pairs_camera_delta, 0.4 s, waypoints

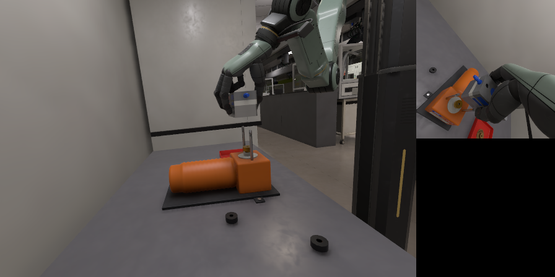R 93 -91 522, 8 88 46, -99 11 -5, 52, tips 20 21 149, 31 92 150, 8 92 150, -14 52 67. Camera 260, -10 -98 -19

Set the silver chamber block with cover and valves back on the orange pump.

position x=+13 y=+22 z=-4 rotation rx=+0.1 ry=+0.1 rz=-0.3 grip=-15 thumb thumb_x=+0 thumb_y=+26 thumb_z=-6 index index_x=-2 index_y=-13 index_z=-2 middle middle_x=+0 middle_y=-13 middle_z=-3 ring ring_x=+0 ring_y=+0 ring_z=+0
